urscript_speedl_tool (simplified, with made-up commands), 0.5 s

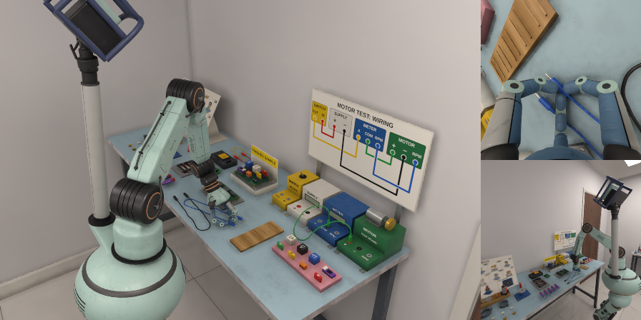R -59 991 1295, 42 85 -33, -67 53 52, 11, tips 0 -14 133, 11 7 133, -12 7 133. Base. Camera 998, -1 48 88, 100 2 0

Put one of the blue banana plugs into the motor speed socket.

speedl(in_tool([0.000, 0.001, 0.002, 0.00, 0.00, 0.00]), a=5)
rq_move(255)
set_thumb([0.000, 0.001, -0.003])
set_index([-0.005, -0.004, -0.006])
set_middle([0.007, -0.004, -0.006])
set_base([0.000, 0.000, 0.000])
